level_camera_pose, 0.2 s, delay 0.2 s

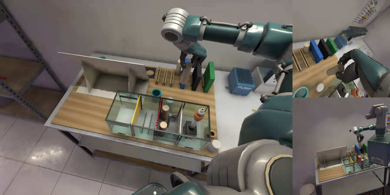R 180 422 471, 0 100 1, 95 0 31, 25, tips 14 25 124, 24 64 126, 6 65 125, -10 43 56, -22 42 51. Base. Head -28 54. Camera 709, 0 82 58, 100 0 0
R545605368500600501595500531025t500500500i500500500m500500500r500500500l500500500 B500500500 E500500

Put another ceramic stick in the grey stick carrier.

R538607346500600500597500524010t502517495i498490497m500493497
